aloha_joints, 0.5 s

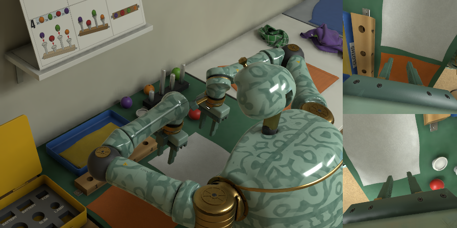R joints 117 51 -98 127 -120 102 -44, 447 -196 96, 7 0 -100, 100 -4 7, 38. L joints 102 16 -82 109 126 -121 42, 454 11 96, 8 1 -100, -100 4 -8, 37. Torso joints 188. Base. Camera -287 949 1172, 49 -63 -60, -75 -66 7
[1.781, 0.271, -1.440, 1.908, 2.196, -2.115, 0.740, 0.34, 2.037, 0.895, -1.719, 2.223, -2.096, 1.785, -0.767, 0.35, 0.188, 0.000, 0.000, 0.000]

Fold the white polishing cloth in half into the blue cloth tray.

[1.704, 0.178, -1.485, 1.911, 2.150, -2.069, 0.810, 0.37, 1.973, 1.029, -1.776, 2.332, -2.124, 1.755, -0.777, 0.37, 0.189, 0.000, 0.000, 0.000]
